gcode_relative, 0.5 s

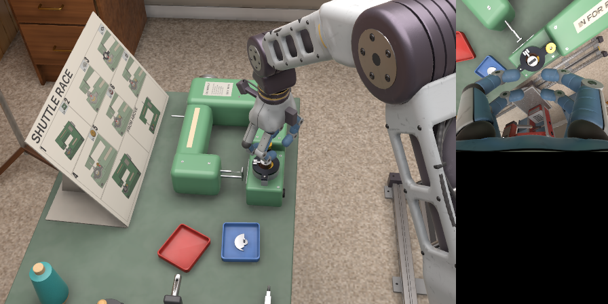R 589 -483 153, 0 -1 -100, -58 -81 0, 29, tips 18 -24 130, 18 21 130, -18 21 130, -18 -21 130. Base. Camera 550 275 999, 11 -65 -75, -99 -12 -4

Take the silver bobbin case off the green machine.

G91 G1 X-0.1 Y-1.1 Z-26.7 A0.0 B0.0 C0.0 S29.8
M100 (index) 0.0 1.1 0.7
M100 (middle) 0.0 1.1 0.7
M100 (ring) 0.0 -1.1 0.7
